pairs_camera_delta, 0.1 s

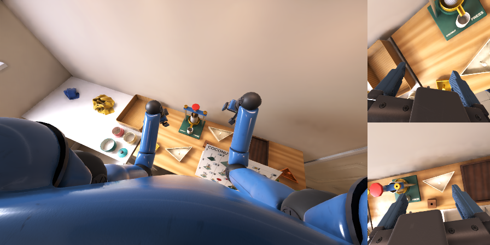R 286 -65 724, 6 10 99, 92 38 -9, 94. L -131 -28 814, 6 19 98, 40 89 -20, 94. Base. Camera 962, 0 -50 -87

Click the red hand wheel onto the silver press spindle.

R: position x=+1 y=+0 z=+1 | L: position x=+1 y=-1 z=+1 rotation rx=-0.1 ry=-0.2 rz=+0.0 | base forward=+0 left=+0 turn_left=+0.0
